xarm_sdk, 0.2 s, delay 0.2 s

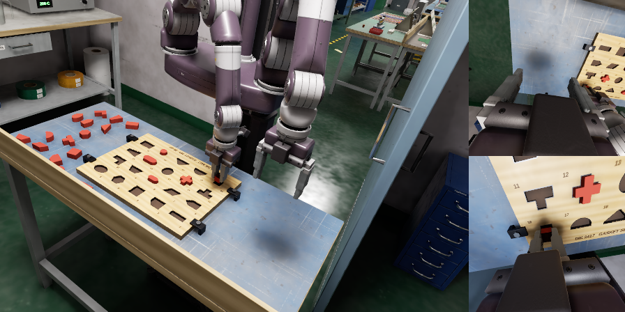R 239 151 53, -9 -5 -99, 1 -100 5, 20. L 372 381 235, 1 0 -100, 0 -100 0, 94. Base. Camera 953 564 682, -74 -38 -55, -54 83 15
right.set_servo_cartesian([239.2, 151.2, 52.7, 177.1, 5.2, 0.3])
right.set_gripper_position(182)
left.set_servo_cartesian([371.7, 381.5, 235.0, -180.0, -0.4, 0.0])
left.set_gripper_position(850)
base.move(0.0, 0.0, 0.0)

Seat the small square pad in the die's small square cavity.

right.set_servo_cartesian([239.9, 148.7, 53.1, 177.2, 5.2, 0.3])
right.set_gripper_position(0)
left.set_servo_cartesian([371.8, 381.2, 235.0, -179.9, -0.4, 0.0])
base.move(-0.2, 0.0, 0.0)
